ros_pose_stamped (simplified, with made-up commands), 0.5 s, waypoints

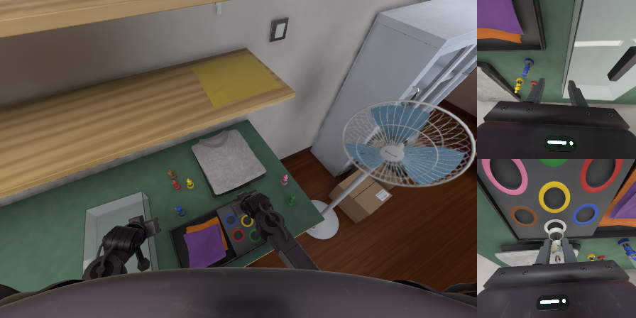R 435 -6 70, 40 24 -88, -52 86 0, 22. L 324 318 136, 44 16 -88, -34 94 0, 47. Base. Head 0 54. Camera 125 1 822, 58 0 -81, 0 -100 0
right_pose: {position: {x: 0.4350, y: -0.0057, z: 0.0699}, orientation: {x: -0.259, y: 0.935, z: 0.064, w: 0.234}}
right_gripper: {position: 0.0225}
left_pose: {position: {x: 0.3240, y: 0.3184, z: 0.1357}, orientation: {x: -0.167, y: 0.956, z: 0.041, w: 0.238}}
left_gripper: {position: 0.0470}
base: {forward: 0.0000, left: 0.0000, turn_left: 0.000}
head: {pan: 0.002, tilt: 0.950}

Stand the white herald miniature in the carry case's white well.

right_pose: {position: {x: 0.4350, y: -0.0077, z: 0.0579}, orientation: {x: -0.253, y: 0.937, z: 0.062, w: 0.232}}
right_gripper: {position: 0.0415}
left_pose: {position: {x: 0.3242, y: 0.3180, z: 0.1358}, orientation: {x: -0.167, y: 0.956, z: 0.042, w: 0.238}}
base: {forward: -0.0003, left: -0.0003, turn_left: 0.000}
head: {pan: 0.004, tilt: 0.951}
